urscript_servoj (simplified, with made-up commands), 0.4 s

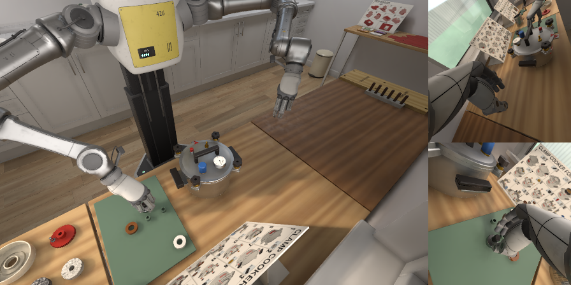R joints 41 76 -85 115 17 -27 64, 541 -322 50, 0 0 -100, 88 47 0, 26, tips 15 30 134, 25 72 136, 7 73 135, -11 44 72. L joints 72 80 -83 118 90 -35 -2, 603 270 232, 0 0 -100, -57 82 0, 32, tips 15 -27 135, 26 -74 136, 7 -75 136, -11 -43 71. Torso joints 801. Base. Camera 956 -342 703, -55 44 -71, 61 79 2
right: servoj([0.7238, 1.3318, -1.4822, 2.0082, 0.3046, -0.4689, 1.1156])
right: rq_move(190)
right: set_thumb([0.015, 0.030, 0.134])
right: set_index([0.025, 0.072, 0.136])
right: set_middle([0.007, 0.073, 0.135])
right: set_ring([-0.011, 0.044, 0.072])
left: servoj([1.2490, 1.3914, -1.4400, 2.0630, 1.5681, -0.6089, -0.0393])
left: rq_move(177)
left: set_thumb([0.015, -0.027, 0.135])
left: set_index([0.026, -0.074, 0.136])
left: set_middle([0.007, -0.075, 0.136])
left: set_ring([-0.011, -0.043, 0.071])
set_torso([0.801])
set_base([0.000, 0.000, 0.0000])

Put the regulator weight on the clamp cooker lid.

right: servoj([0.6941, 1.3126, -1.4637, 1.9876, 0.2910, -0.4650, 1.1116])
right: rq_move(194)
right: set_index([0.025, 0.070, 0.135])
right: set_middle([0.007, 0.072, 0.136])
right: set_ring([-0.010, 0.044, 0.072])
left: servoj([1.2483, 1.3916, -1.4404, 2.0636, 1.5670, -0.6082, -0.0388])
left: set_thumb([0.014, -0.027, 0.134])
left: set_middle([0.007, -0.075, 0.135])
set_base([0.000, 0.000, -0.0001])
